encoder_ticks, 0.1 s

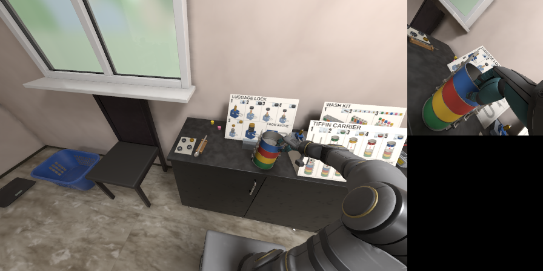R joints 59 17 31 107 65 45 -102, 527 -108 173, 32 20 -93, 82 42 38, 0, tips 14 32 104, 19 45 105, 7 44 104. Torso joints 499. Base. Head 10 42. Camera 22 173 654, 74 13 -66, 17 -98 0
2719,2241,2400,3260,2793,2557,885,0,14,32,104,19,45,105,7,44,104,499,0,0,2048,2162,2521

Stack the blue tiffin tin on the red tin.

2719,2242,2400,3256,2792,2558,886,2,14,31,104,19,47,105,7,46,104,499,0,0,2048,2161,2521
